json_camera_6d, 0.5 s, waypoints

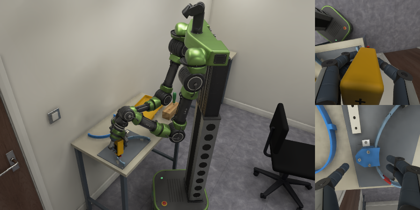R -284 222 1768, -4 82 57, 84 33 -42, 87, tips 0 -53 146, 12 52 146, -12 52 146. L -230 258 1448, -4 82 57, -74 36 -57, 35, tips 0 24 143, 12 -28 146, -12 -28 147. Base. Camera 2132, 4 -82 -57
{"right": {"position": [-0.284, 0.222, 1.768], "rotation": [0.534, -0.464, 0.707, 0.845, 0.329, -0.423], "gripper": 0.087, "thumb": [0.000, -0.053, 0.146], "index": [0.012, 0.052, 0.146], "middle": [-0.012, 0.052, 0.146]}, "left": {"position": [-0.230, 0.258, 1.448], "rotation": [0.674, 0.442, -0.592, -0.738, 0.359, -0.572], "gripper": 0.035, "thumb": [0.000, 0.024, 0.143], "index": [0.012, -0.028, 0.146], "middle": [-0.012, -0.028, 0.147]}, "base": [0.000, 0.000, 0.000]}

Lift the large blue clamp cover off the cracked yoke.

{"right": {"position": [-0.284, 0.225, 1.773], "rotation": [0.534, -0.464, 0.707, 0.845, 0.328, -0.423], "gripper": 0.081, "thumb": [0.000, -0.048, 0.146], "index": [0.012, 0.048, 0.146], "middle": [-0.012, 0.048, 0.146]}, "left": {"position": [-0.230, 0.256, 1.449], "rotation": [0.674, 0.442, -0.592, -0.738, 0.359, -0.572], "gripper": 0.020, "thumb": [0.000, -0.014, 0.123], "index": [0.012, 0.006, 0.133], "middle": [-0.012, 0.006, 0.133]}, "base": [0.000, 0.000, 0.000]}
